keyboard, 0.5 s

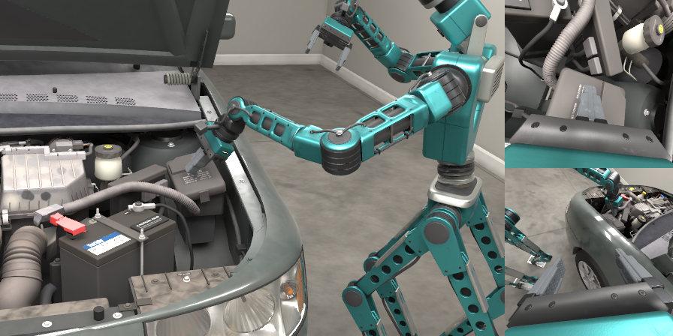R 247 436 1951, -35 61 -71, -91 -41 9, 94. L -107 659 1557, -57 82 9, -43 -39 81, 0. Camera 992, 3 38 92, 100 -7 0

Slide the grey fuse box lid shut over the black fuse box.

L> a4 f18 w12
